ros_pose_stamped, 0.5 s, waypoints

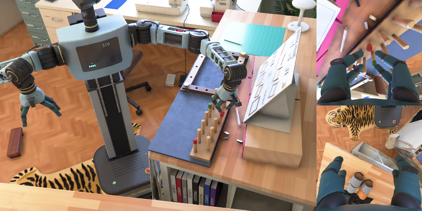R 401 -300 1218, 0 0 -100, 0 100 0, 112, tips 19 -66 131, 19 66 131, -19 66 131, -19 -66 131. L 510 436 1069, -24 -8 -97, 5 -100 7, 24, tips 19 20 131, 19 -20 131, -19 -20 131, -19 20 131. Base. Camera 1396 -96 2049, -70 19 -69, 34 94 -9
right_pose: {position: {x: 0.4012, y: -0.3004, z: 1.2177}, orientation: {x: 0.000, y: -1.000, z: 0.001, w: 0.001}}
right_gripper: {position: 0.1117}
right_thumb: {thumb_x: 0.0186, thumb_y: -0.0659, thumb_z: 0.1311}
right_index: {index_x: 0.0186, index_y: 0.0658, index_z: 0.1312}
right_middle: {middle_x: -0.0186, middle_y: 0.0657, middle_z: 0.1312}
right_ring: {ring_x: -0.0186, ring_y: -0.0657, ring_z: 0.1312}
left_pose: {position: {x: 0.5101, y: 0.4358, z: 1.0686}, orientation: {x: 0.992, y: 0.020, z: -0.121, w: 0.036}}
left_gripper: {position: 0.0235}
left_thumb: {thumb_x: 0.0188, thumb_y: 0.0197, thumb_z: 0.1313}
left_index: {index_x: 0.0186, index_y: -0.0200, index_z: 0.1313}
left_middle: {middle_x: -0.0186, middle_y: -0.0201, middle_z: 0.1312}
left_ring: {ring_x: -0.0186, ring_y: 0.0202, ring_z: 0.1310}
base: {forward: 0.0000, left: 0.0000, turn_left: 0.000}

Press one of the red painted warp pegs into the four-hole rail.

right_pose: {position: {x: 0.4011, y: -0.3007, z: 1.2177}, orientation: {x: 0.000, y: -1.000, z: 0.001, w: 0.001}}
right_thumb: {thumb_x: 0.0186, thumb_y: -0.0658, thumb_z: 0.1312}
right_index: {index_x: 0.0186, index_y: 0.0657, index_z: 0.1312}
left_pose: {position: {x: 0.5078, y: 0.4347, z: 1.0556}, orientation: {x: 0.992, y: 0.021, z: -0.120, w: 0.035}}
left_gripper: {position: 0.0234}
left_thumb: {thumb_x: 0.0189, thumb_y: 0.0190, thumb_z: 0.1313}
left_index: {index_x: 0.0186, index_y: -0.0202, index_z: 0.1313}
left_middle: {middle_x: -0.0186, middle_y: -0.0203, middle_z: 0.1312}
left_ring: {ring_x: -0.0186, ring_y: 0.0204, ring_z: 0.1309}
base: {forward: -0.0001, left: 0.0001, turn_left: 0.000}
